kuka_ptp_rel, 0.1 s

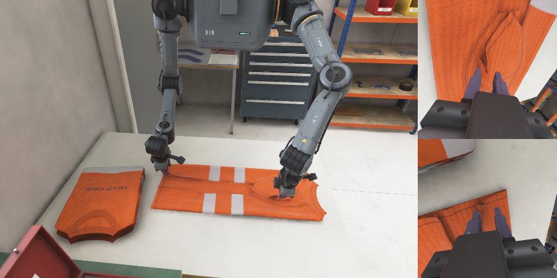R joints -5 3 -8 85 18 -105 78, 304 -237 58, -42 -2 -91, -91 -4 42, 29. L joints 59 25 -107 56 -70 7 36, 382 258 63, -42 -2 -91, -90 -6 42, 26. Torso joints 617. Base. Camera 1178 82 869, -80 -12 -58, -14 99 0

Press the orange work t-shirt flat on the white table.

R: PTP_REL {A1 -2.75, A2 -0.18, A3 0.24, A4 3.28, A5 0.43, A6 2.89, A7 -0.43}
R: GRIP(23.0)
L: PTP_REL {A1 -0.56, A2 3.22, A3 1.01, A4 6.23, A5 2.45, A6 -4.77, A7 3.69}
